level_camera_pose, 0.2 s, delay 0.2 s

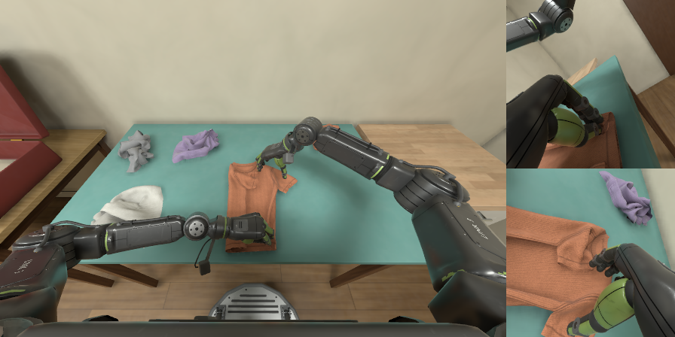R 71 485 420, 9 100 -5, -88 10 47, 87, tips 15 -4 125, 21 97 126, 4 98 125, -13 96 122, -27 87 110. L 46 544 187, 58 82 3, -82 58 -5, 0, tips 14 -37 125, 23 -47 125, 7 -50 127, -10 -43 56, -22 -42 51. Base. Head 0 48. Camera 1369, 0 74 67, 100 0 0
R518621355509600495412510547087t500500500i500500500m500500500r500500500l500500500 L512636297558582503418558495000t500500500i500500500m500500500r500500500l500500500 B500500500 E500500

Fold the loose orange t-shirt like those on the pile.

R522622355505600497416506553052t500520500i500481500m500481500r500482500l500489499 Lt506461481i495515493m497520488 E501500
